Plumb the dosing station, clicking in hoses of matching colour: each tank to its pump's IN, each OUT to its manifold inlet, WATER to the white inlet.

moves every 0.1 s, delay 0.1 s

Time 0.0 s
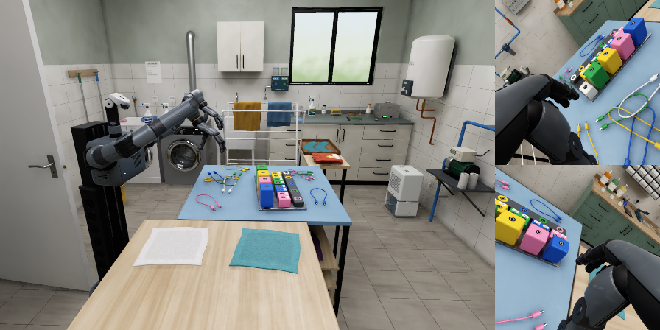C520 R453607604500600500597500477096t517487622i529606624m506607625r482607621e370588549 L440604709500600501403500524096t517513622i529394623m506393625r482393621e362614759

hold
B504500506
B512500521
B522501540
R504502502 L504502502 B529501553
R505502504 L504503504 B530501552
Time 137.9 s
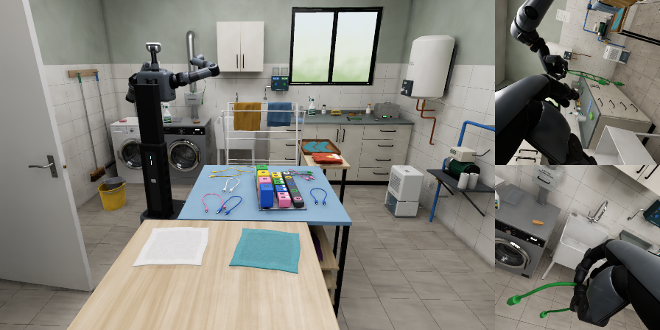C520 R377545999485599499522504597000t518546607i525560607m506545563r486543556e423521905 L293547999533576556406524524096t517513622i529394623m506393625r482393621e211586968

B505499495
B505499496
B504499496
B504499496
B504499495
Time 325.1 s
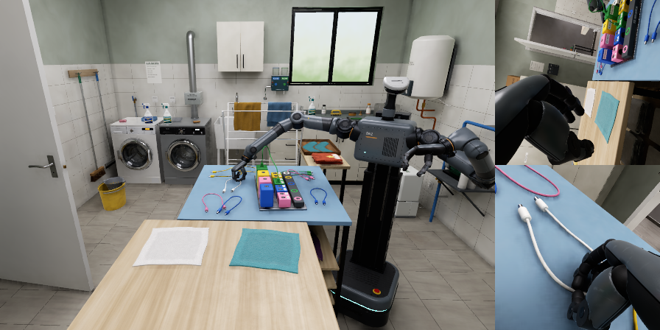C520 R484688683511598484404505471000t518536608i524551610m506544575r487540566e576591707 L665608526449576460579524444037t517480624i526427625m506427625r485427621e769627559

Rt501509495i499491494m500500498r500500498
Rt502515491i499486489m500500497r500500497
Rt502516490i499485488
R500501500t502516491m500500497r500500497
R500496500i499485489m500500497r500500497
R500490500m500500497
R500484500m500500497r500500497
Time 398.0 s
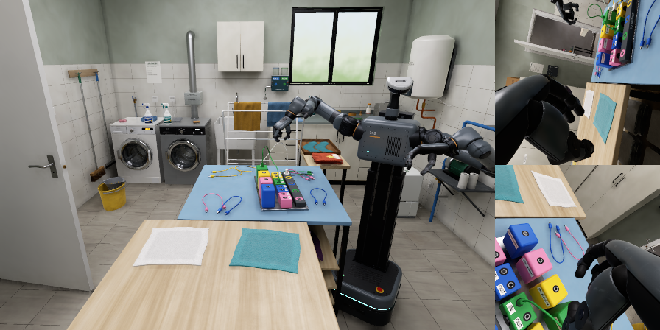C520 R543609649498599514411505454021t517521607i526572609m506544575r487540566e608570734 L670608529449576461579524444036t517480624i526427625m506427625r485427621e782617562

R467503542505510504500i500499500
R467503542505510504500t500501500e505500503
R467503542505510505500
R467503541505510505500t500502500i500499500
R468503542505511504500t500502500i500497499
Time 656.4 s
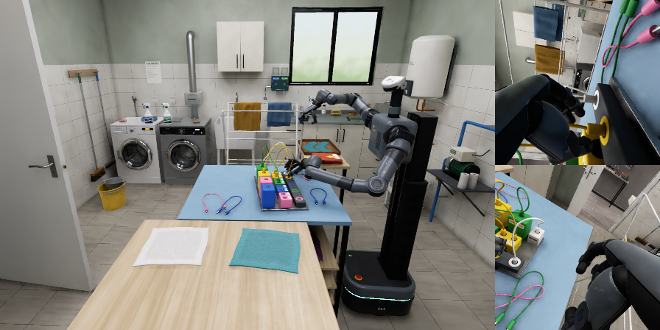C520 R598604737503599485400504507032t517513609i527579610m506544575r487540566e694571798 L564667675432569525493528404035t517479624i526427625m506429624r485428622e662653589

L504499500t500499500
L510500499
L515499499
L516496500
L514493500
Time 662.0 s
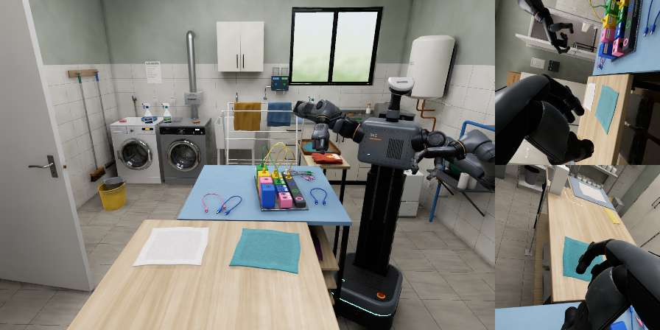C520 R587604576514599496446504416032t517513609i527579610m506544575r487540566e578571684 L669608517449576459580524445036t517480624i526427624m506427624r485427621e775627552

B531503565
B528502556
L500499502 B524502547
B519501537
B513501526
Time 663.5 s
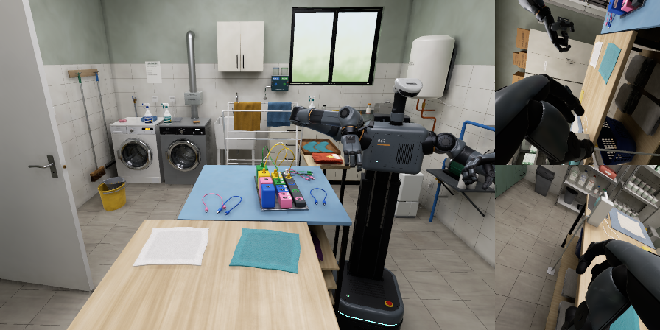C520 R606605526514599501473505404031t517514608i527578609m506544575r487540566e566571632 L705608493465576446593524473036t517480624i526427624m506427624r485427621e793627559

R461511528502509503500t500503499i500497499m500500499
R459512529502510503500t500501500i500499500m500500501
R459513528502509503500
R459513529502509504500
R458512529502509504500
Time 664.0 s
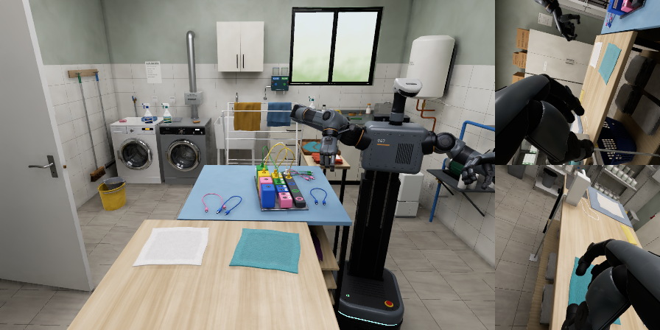C520 R587611539509600501459505409026t517517608i527575609m506544575r487540566e570571651 L705608493465576446593524473036t517480624i526427624m506427624r485427621e793627558

R458512529502509503500
R459512529502509503500t500503499i500497499m500500499e513501523
R459513529503510504500t500502500i500498500
R458512528502510504500t500503499i500497499
R458513528502509504500t500501500i500499501
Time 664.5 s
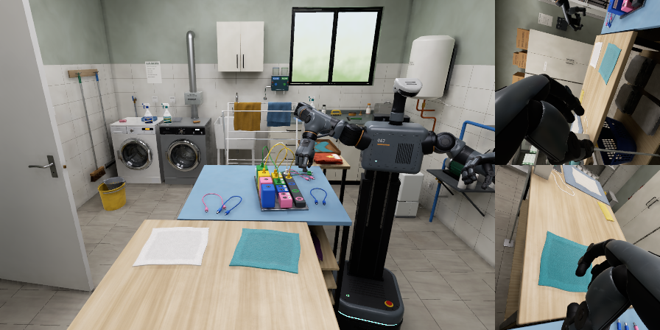C520 R561618556503600504442505419023t518519607i526573608m506544575r487540566e577570666 L705608493465576446593524473036t517480624i526427624m506427624r485427621e793627559

R458512529502509504500t500502500i500497500
R458512529502509504500t500501500i500499500
R458512529502509504500t500501500i500498500
R459513529502509503500i500500501e505500505
R459513528502510503500t500502500i500497500
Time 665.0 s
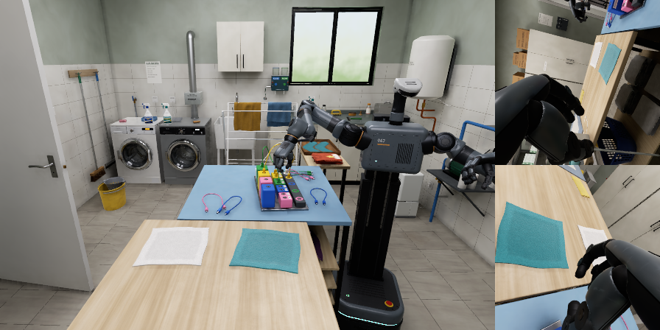C520 R538625572497600508429503430020t518521607i526571608m506544574r487540566e584568673 L705608493465576446593524473036t517480624i526427624m506427624r485427621e793627559

R458512528502510504500t500501500i500499500
R458512528502509504500
R458512528502509504500t500501500
R458513529502509504500t500502499i500497499
R457513530502510504500t500501500i500499500m500500501e495502495
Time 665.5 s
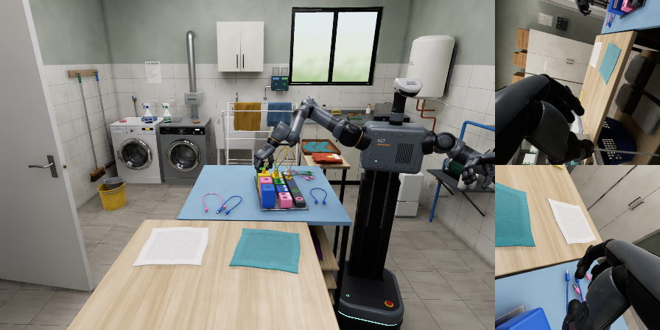C520 R514632587493599512417501444018t518523607i526569609m506544574r487540566e584567673 L705608493465576446593524473036t517480624i526427624m506427624r485427621e793627559

R454514531501510504500t500503499i500497499m500500499e492504493
R453516532501510504500t499501501i500500501m500500501e490504490
R453517533502509504500t500502500i500497500m500500499
R455518532502508504500t500500501i500500501m500500501
R458519529502507503500
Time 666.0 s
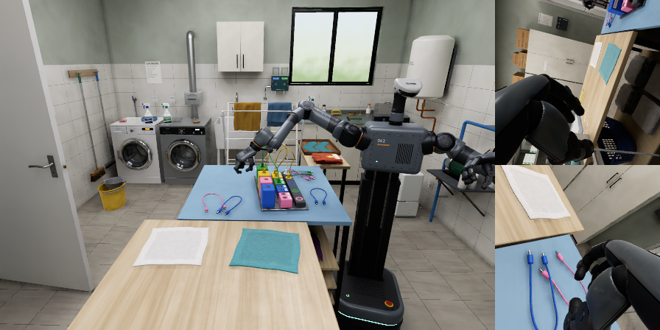C520 R489641604489598517408497460014t517525607i526567609m506544575r487540566e580569668 L705608493465576446593524473036t517480624i526427624m506427624r485427621e793627558

R462520528501506503500i500501500
R465521526501505503500
R468521524501504502500
R471523523
R472526523500501501500
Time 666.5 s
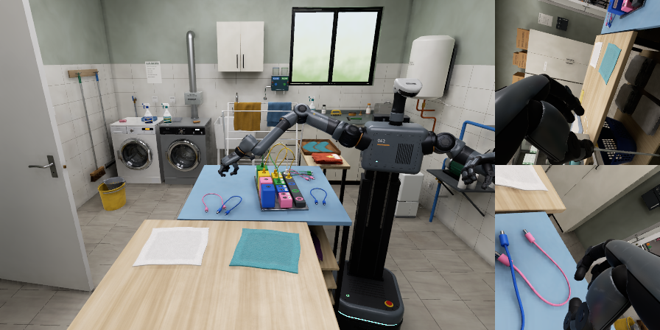C520 R470651618487597521405494469014t518525608i526567609m506544575r487540566e572573658 L705608493465576446593524473036t517480624i526427624m506427624r485427621e793627558

R472529523
R472529523
R476523518
R483516512
R492508505
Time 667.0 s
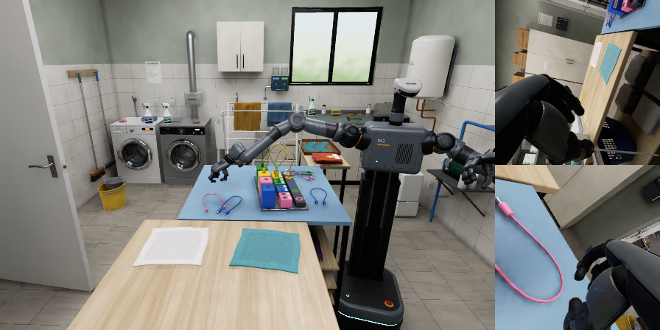C520 R455665631487597521405494470014t518525608i526567609m506544575r487540566e564584644 L705608493465576446593524473036t517480624i526427624m506427624r485427621e793627558

hold
hold
hold
R506513494500502500500
R512525489500504500500
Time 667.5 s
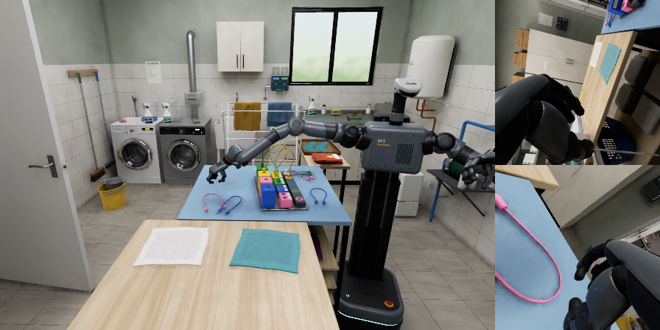C520 R452668633487597521405493470014t518525608i526567609m506544575r487540566e563587641 L705608493465576446593524473036t517480624i526427624m506427624r485427621e793627558

R514529487500504500500
R512528489
R508525493499501500500
R503522497
R500517500
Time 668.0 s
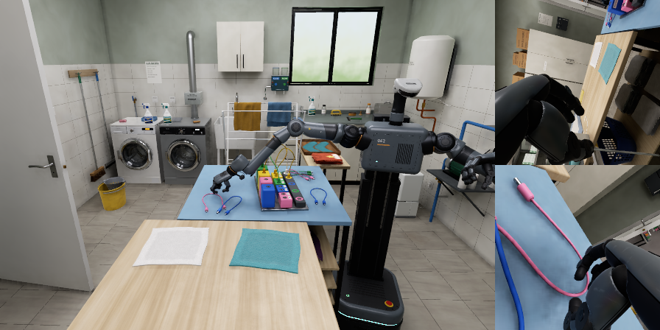C520 R457682627487597522403493475014t518525608i526567609m506544575r487540566e562590639 L705608493465576446593524473036t517480624i526427624m506427624r485427621e793627558

R500513500
R500507500
hold
Rt500499501
Rt500498501
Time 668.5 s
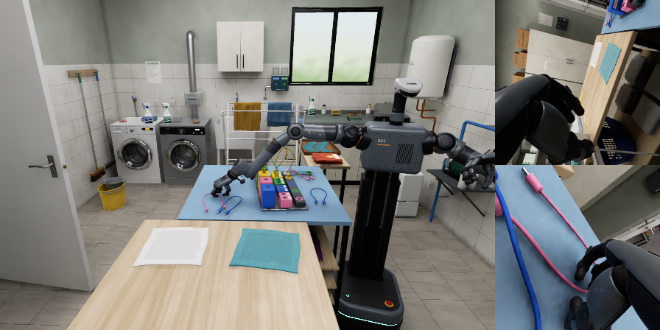C520 R458687627487597521403493475012t517527607i526567609m506544575r487540566e562593638 L705608493465576446593524473036t517480624i526427624m506427624r485427621e793627558

Rt500501501i500498500
Rt500504501i499495500
hold
R498503500i500496501
Ri500496500
Rt501502500i500495500
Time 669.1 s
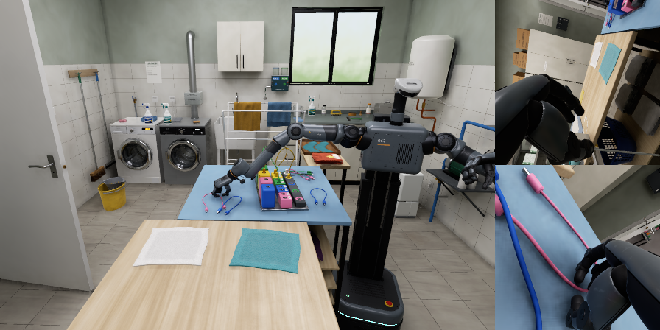C520 R458687627487597521403493475007t517529607i525562609m506544575r487540566e562593638 L705608493465576446593524473036t517480624i526427624m506427624r485427621e793627558

Ri500495500
Rt501502501i500496501
Rt500503501i499496501
Rt500503501i499496501
Rt500504500i499495500
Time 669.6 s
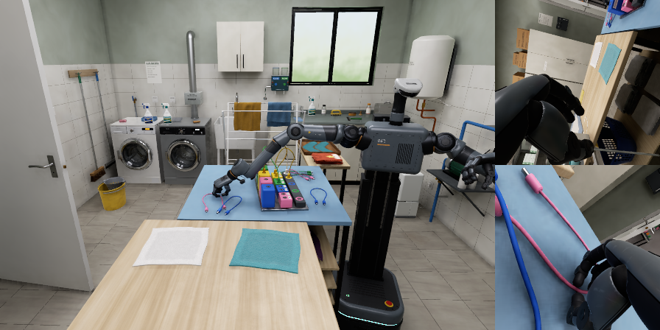C520 R458687627487597521403493475000t517533607i525555609m506544575r487540566e562593638 L705608493465576446593524473036t517480624i526427624m506427624r485427621e793627558

Rt500504500i499495500
Rt500504500
Rt500504500i499496499
Rt501503499i500497499m500500499
Rt501509496i499492495m500500497r500501498
Rt502514492i499487491r500500497
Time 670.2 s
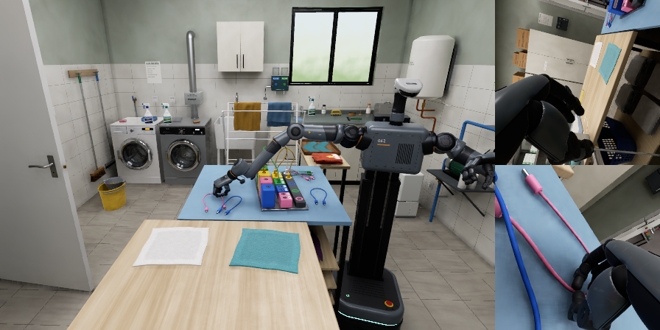C520 R458687627487597521403493475000t517536608i524551609m506544574r487540566e562593638 L705608493465576446593524473036t517480624i526427624m506427624r485427621e793627558

Rt503516492i499486490m500500497
R499503500m500500497r500500497
R499498500m500500497r500500497
R499492500m500500497
R499485501t503516491i499485489m500500497r500500497
R501481500t502512493i499488492m500500497
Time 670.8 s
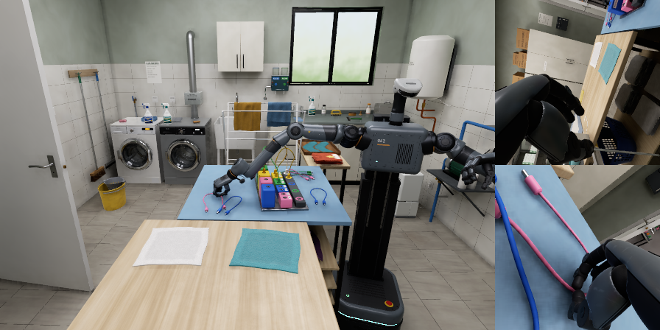C520 R457685627487597521403493475000t517537608i524551609m506544569r487540561e562592638 L705608493465576446593524473036t517480624i526427624m506427624r485427621e793627558

R501481499t501507496i499492495m500500497r500501497
R500482499500500501500m500500497
R499474497500500502500t501508496m500500497
R499464496500500502500m500501498r500501499
R499458496500499503500
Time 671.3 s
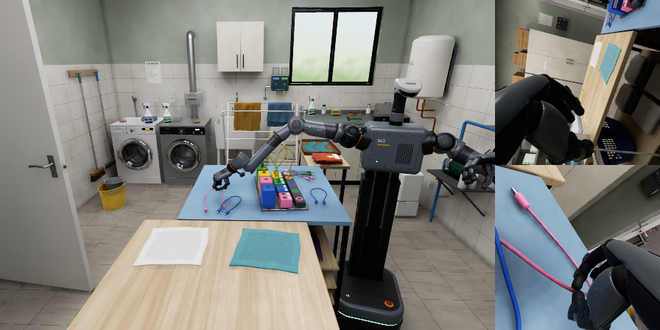C520 R457674626486597521403491475000t517536608i524551609m506544565r487541558e564585643 L705608493465576446593524473036t517480624i526427624m506427624r485427621e793627558

R499455495499499503500r500501499
R499455495499499503500r500501499
R499458495499499503500
R499468496
R499479498500500501500
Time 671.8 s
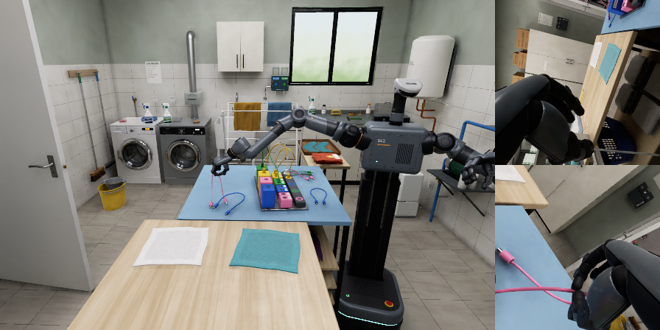C520 R456651624480596520405485474000t517536608i524551609m506545563r486543556e568576652 L705608493465576446593524473036t517480624i526427624m506427624r485427621e793627558

R499489499500500501500
hold
hold
hold
hold
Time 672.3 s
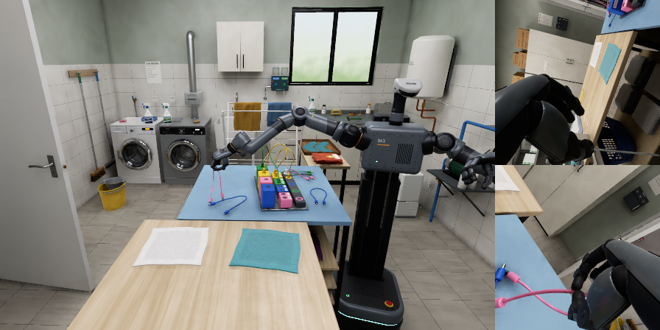C520 R456645623479596520405484474000t517536608i524551609m506545563r486543556e569575654 L705608493465576446593524473036t517480624i526427624m506427624r485427621e793627558

hold
hold
hold
hold
hold
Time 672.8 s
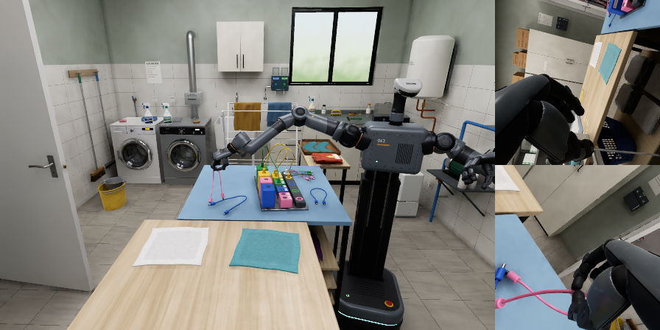C520 R456645623479596520405484474000t517536608i524551609m506545563r486543556e569575654 L705608493465576446593524473036t517480624i526427624m506427624r485427621e793627558

hold
hold
hold
R500498500
R500495499
R499491498500500501500
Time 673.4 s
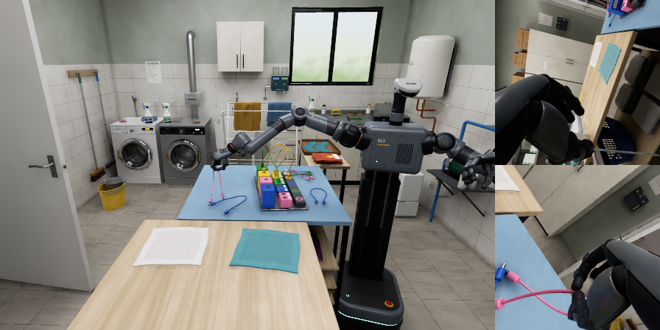C520 R456645623479596520405484474000t517536608i524551609m506545563r486543556e569575654 L705608493465576446593524473036t517480624i526427624m506427624r485427621e793627558

R499488497500500502500
R499483496500499502500
R498479495500499502500
R498475493499500503500
R498472492499499503500
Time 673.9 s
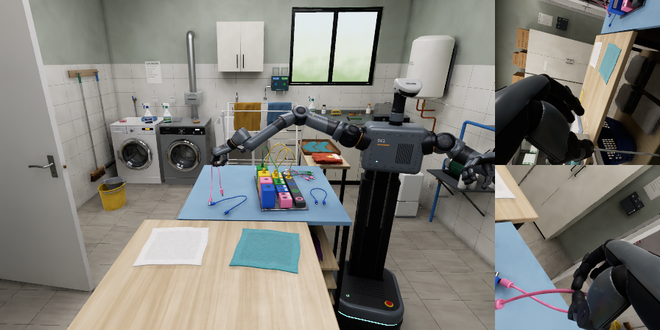C520 R455637621476595520405482473000t517536608i524551609m506545563r486543556e570574655 L705608493465576446593524473036t517480624i526427624m506427624r485427621e793627558

R498468492499499503500
R499464492500499504500
R501460490500499504500
R502457489499500504500
R504455490499500505500
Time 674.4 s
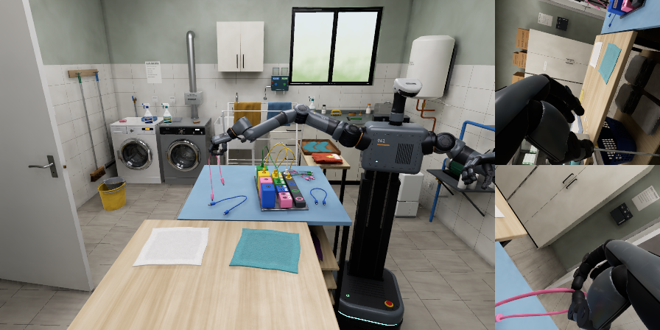C520 R454621617470594518407476472000t517536608i524551609m506545563r486543556e572572657 L705608493465576446593524473036t517480624i526427624m506427624r485427621e793627558

R506455491499499505500t501510495i499491494
R508455491499499505500t501511494i499489493
R511456491499500505500t502513493i499488492
R514456490499500505500t502514493i499487491
R516457490499500505500t503516491i499486489e504500507
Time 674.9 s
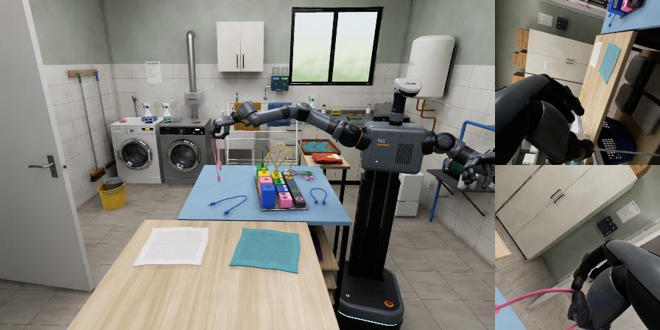C520 R457594611461591516410466472000t517536608i524550609m506545563r486543556e574570660 L705608493465576446593524473036t517480624i526427624m506427624r485427621e793627558

R519459490499499505500i499485489
R522461489499499504500
R526464489498499504500
R529468486498498503500t502515492i499487490
R531472485498498502500t501510495i499490494m500500499
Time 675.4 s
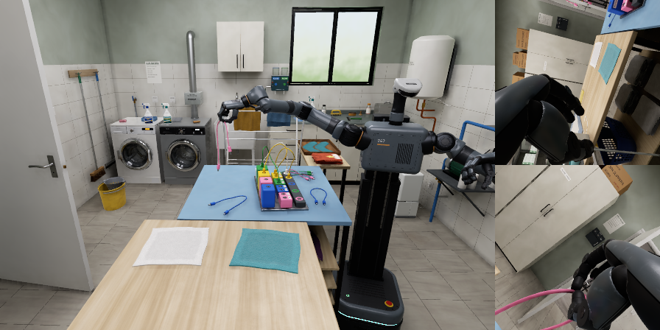C520 R468572605453587512414458472000t517536608i524550609m506545563r486543556e577569664 L705608493465576446593524473036t517480624i526427624m506427624r485427621e793627559

R534476484497498501500t501509496i499492495
R537481483497497500500t501509495i499491494
R539485482497497499500t501511494i499490493e504502507
R542490480497496498500t502513493i499489491m500500501e503503506
R544493479497496498500t502514492i499487490e504502506
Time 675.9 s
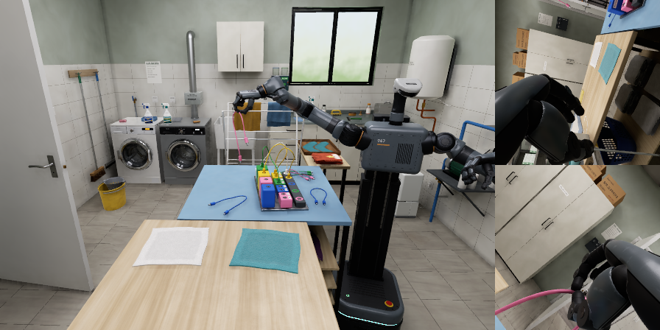C520 R488560596451587506416454470000t517536608i524550610m506545563r486543556e580568669 L705608493465576446593524473036t517480624i526427624m506427624r485427621e793627558

R546496479497496497500t502516491i499486489e503501505
R548498478497495496500t503517490i499485488e502501504
R548499478497495495500e501501502
R548500478497495495500e499502500
R549501477496495496500e497503498
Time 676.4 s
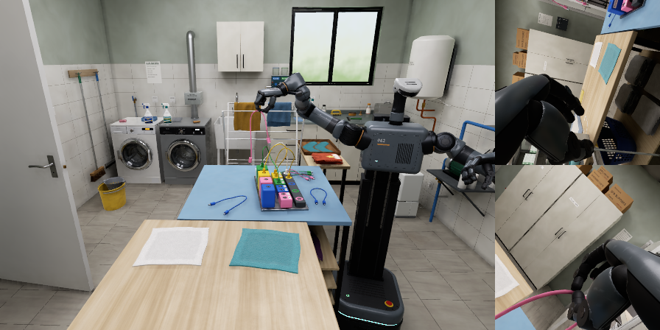C520 R513558584455589497417457466000t517536608i524550609m506545564r486543556e582569671 L705608493465576446593524473036t517480624i526427624m506427624r485427621e793627559

R549501477496495496500
R548500478497495495500
R548500478497495495500
R548500477497495496500
R548500477497495496500
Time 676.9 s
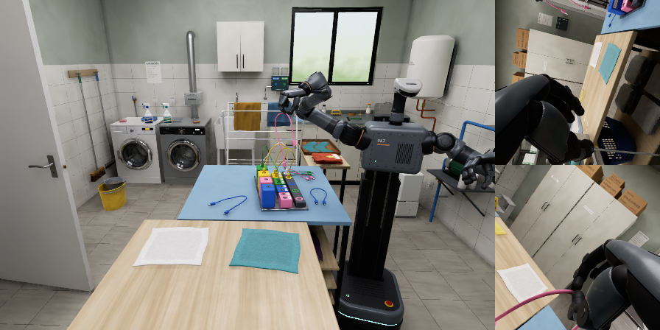C520 R540558572462592487417460461000t517536608i524550609m506545564r486543556e579570669 L705608493465576446593524473036t517480624i526427624m506427624r485427621e793627559

R548500477497495495500
R548500478497495495500
R548500478496495496500
R548500477496495496500t502515492i499487490
R548500477497495496500t503516491i499486489
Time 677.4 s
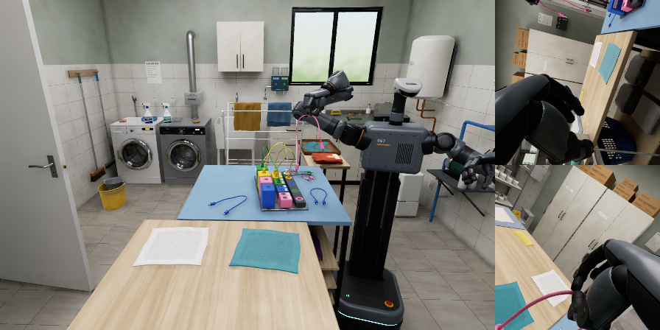C520 R567558560471593478418464456000t517536608i524550609m506545564r486543556e573568656 L705608493465576446593524473036t517480624i526427624m506427624r485427621e793627559

R548500477497495496500t503517490i499485488
R548500477496495496500e492496455
R548500478496495496500t502515492i499487490
R547499479497495496500t503516491i499486489
R544500480497495496500t503517490i499485488e504490461
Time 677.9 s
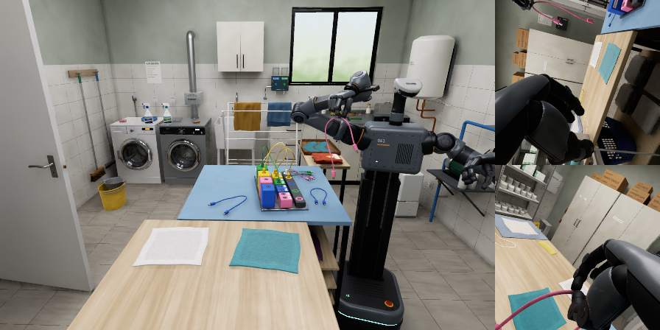C520 R595558547479593469420466451000t517536608i524550609m506545564r486543556e568567632 L705608493465576446593524473036t517480624i526427624m506427624r485427621e793627558

R540500481497495496500e508485473
R536500484497496496500e510483481
R531500486498497497500e510484485
R527500488498497498500e510484490
R522500490498497498500e509486494
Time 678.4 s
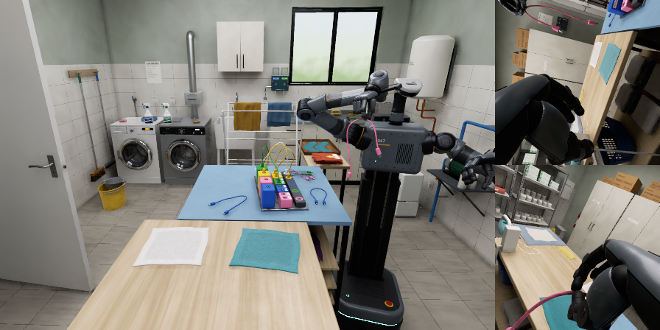C520 R616558538487592464422468447000t517536608i524550609m506545564r486543556e572559616 L705608493465576446593524473036t517480624i526427624m506427624r485427621e793627559

R518500491498498498500t502515492i499487490e508489495
R513500494499498498500t501511494i499490493m500500499e506493495
R509499496t501509496i499492495
R504499498
hold
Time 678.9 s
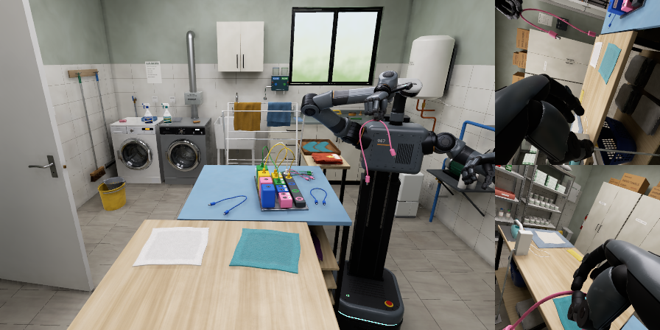C520 R626558533491592461423469444000t517536608i524550610m506545563r486543556e576554613 L705608493465576446593524473036t517480624i526427624m506427624r485427621e793627558

hold
R500500501m500500501
hold
hold
R500500500
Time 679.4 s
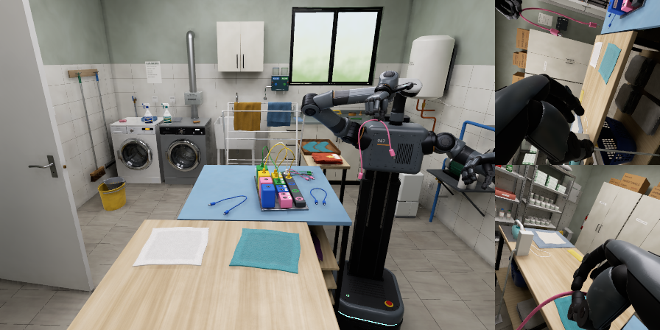C520 R626558533491592461423469444000t517536609i524550610m506545563r486543556e576554613 L705608493465576446593524473036t517480624i526427624m506427624r485427621e793627559

hold
B499500497
B494500489
B488500476
L499498503 B482501463
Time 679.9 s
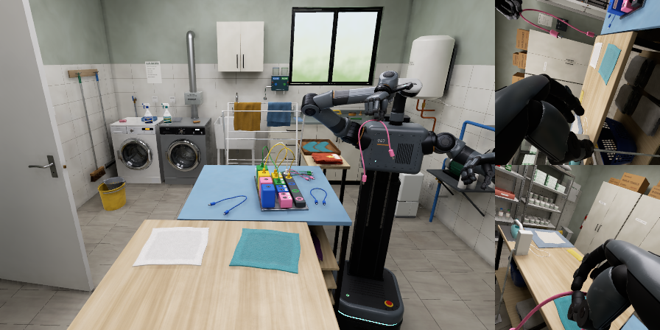C520 R625558534491592462422469445000t517536609i524550610m506545564r486543556e576554615 L704608493464576446593524472036t517480624i526427624m506427624r485427621e792627558

R499498505 B477501451
R498499505 L498498503 B472502443
B468502437
L500500501 B465502431
B463502427
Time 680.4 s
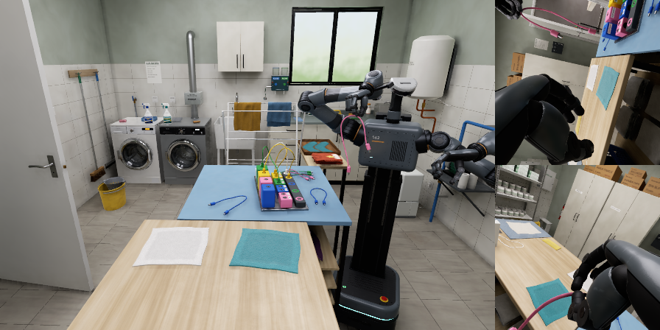C520 R611558562484592464413470461000t517536609i524550610m506545564r486543556e579554650 L681608507455576454586524455036t517480624i526427624m506427624r485427621e780627553

B462503423
B461503423
R500499501 B462503426
B464502432
B468502437
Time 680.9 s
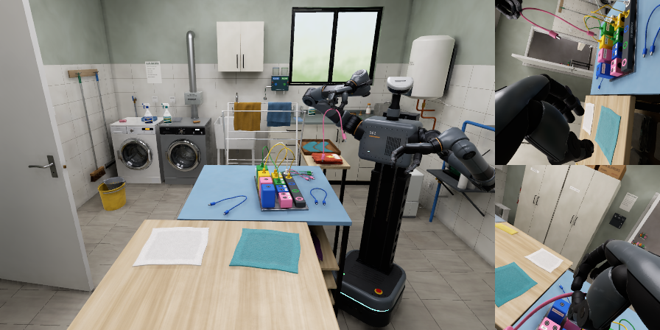C520 R603558608474592470406470487000t517536609i524550610m506545564r486543556e596554701 L653608535443576468570524433036t517480624i526427624m506427624r485427621e762627551

B472502444
B476502452
B481501464
R499501498 L500501499 B487501476
L501501498 B493501487
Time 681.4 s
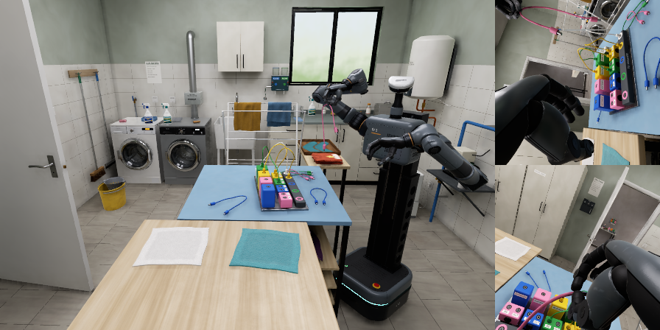C520 R605558640469592475405469506000t517536609i524550610m506545564r486543556e617554733 L640608559438576480555524420036t517480624i526427624m506427624r485427621e749627552

R500500496 L501501496 B500501491
R499500496 B509500483
R497501498 L497501498 B518500465
B525499447
R494502503 L494501502 B530499435
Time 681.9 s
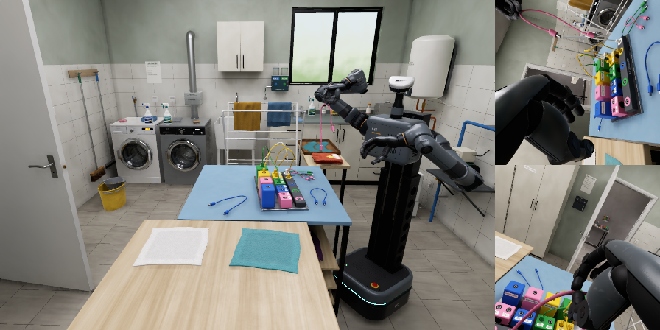C520 R602558645467592478406469512000t517536609i524550610m506545564r486543556e619554737 L632608562437576485550525417036t517480624i526427624m506427624r485427621e740627550

L496500503 B533498429
B533498429
B530498435
B525498447
B518499462
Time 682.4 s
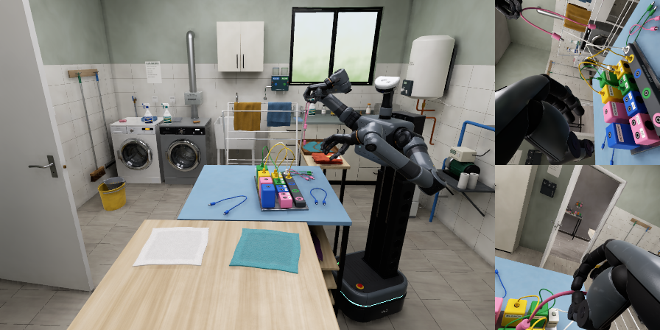C520 R582558668463592486411470534000t517536609i524550610m506545564r486543556e622554753 L591608580435576500529524407036t517480624i526427624m506427624r485427621e694627542

R503499500 L503499500 B510499480
hold
R504498497 L505498498
L504499498
hold
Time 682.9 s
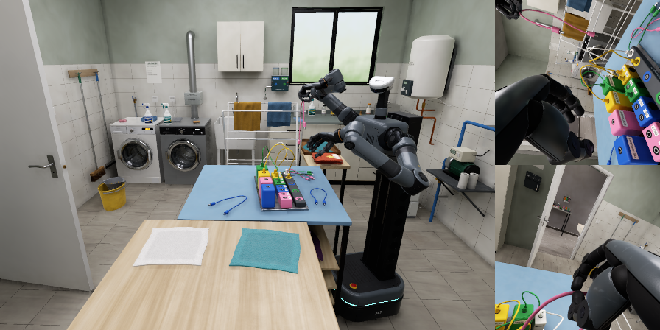C520 R577558676462592489414469541000t517536609i524550610m506545564r486543556e623554757 L580608587435576505521524405036t517480624i526427624m506427624r485427621e679627541

hold
hold
hold
R502499500
hold
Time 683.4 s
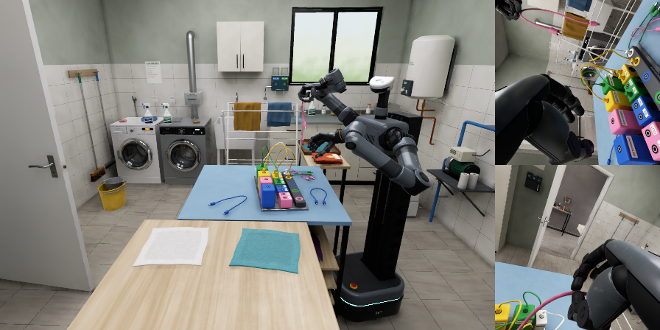C520 R577558675462592489414469541000t517536609i524550610m506545564r486543556e623554757 L580608587435576505522524405036t517480624i526427624m506427624r485427621e680627541

B500500500
hold
hold
R500500498
R501500495e502495498
